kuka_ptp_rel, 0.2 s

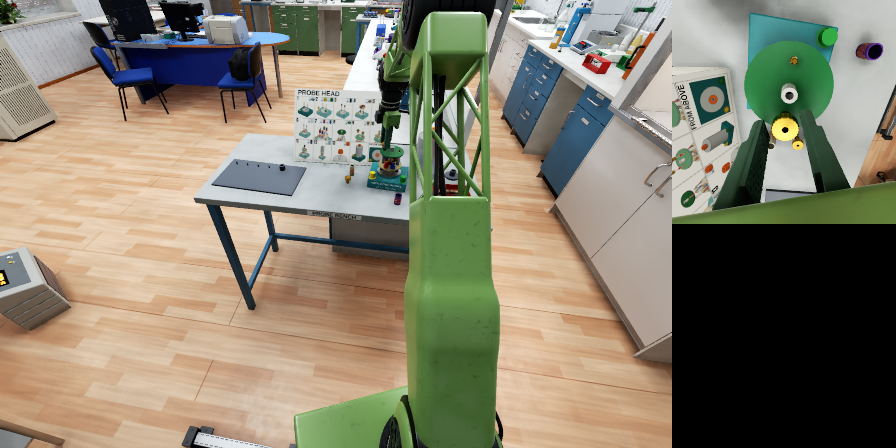R joints 14 42 82 0 56 80, 932 -221 157, 0 0 -100, -100 7 0, 33. Torso joints 633. Base. Camera 20 176 679, 71 -16 -69, -22 -97 0

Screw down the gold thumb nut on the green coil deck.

PTP_REL {A1 -0.01, A2 -0.01, A3 0.02, A4 -0.04, A5 -0.04, A6 -17.24}
